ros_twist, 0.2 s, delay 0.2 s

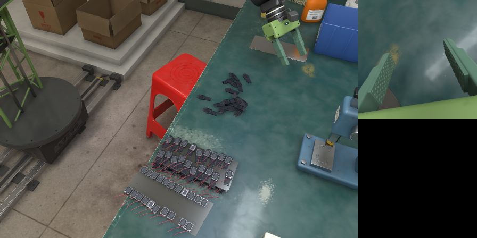R 1192 -6 72, 57 -43 -70, -63 -78 -3, 76. Base. Camera 1021 -875 695, -16 63 -76, 97 25 0

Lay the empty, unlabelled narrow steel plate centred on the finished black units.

twist: {linear: {x: -0.019, y: 0.203, z: -0.002}, angular: {x: -0.04, y: 0.08, z: 0.70}}
gripper: {position: 0.076}
cmd_vel: {linear: {x: 0.000, y: 0.000}, angular: {z: 0.00}}
